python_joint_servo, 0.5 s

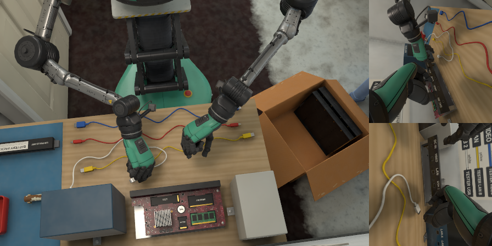R joints 68 31 -69 93 21 -65 13, 643 -104 49, 40 -43 -81, 77 63 5, 16, tips 15 25 124, 15 69 126, 7 43 74, -10 40 66, -22 39 59. L joints 98 46 -97 93 99 -31 -61, 622 83 116, 59 -4 -81, 0 100 -5, 17, tips 15 -25 124, 15 -69 125, 7 -43 74, -10 -40 66, -21 -39 59. Torso joints 227. Base. Camera 883 12 1004, -37 5 -93, 13 99 0
right.servo_j([1.180, 0.549, -1.206, 1.618, 0.359, -1.130, 0.230])
right.gripper.move(0.016)
right.move_thumb(0.015, 0.025, 0.124)
right.move_index(0.015, 0.069, 0.126)
right.move_middle(0.007, 0.043, 0.074)
right.move_ring(-0.010, 0.040, 0.066)
right.move_little(-0.022, 0.039, 0.059)
left.servo_j([1.707, 0.811, -1.691, 1.626, 1.730, -0.545, -1.064])
left.gripper.move(0.017)
left.move_thumb(0.015, -0.025, 0.124)
left.move_index(0.015, -0.069, 0.125)
left.move_middle(0.007, -0.043, 0.074)
left.move_ring(-0.010, -0.040, 0.066)
left.move_little(-0.021, -0.039, 0.059)
torso.move(0.227)
base.move(0.000, 0.000, 0.000)

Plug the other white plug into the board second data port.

right.servo_j([1.153, 0.445, -1.220, 1.534, 0.228, -1.260, 0.385])
right.move_little(-0.021, 0.039, 0.059)
left.gripper.move(0.016)
left.move_middle(0.007, -0.044, 0.074)
left.move_ring(-0.010, -0.041, 0.065)
left.move_little(-0.021, -0.039, 0.060)
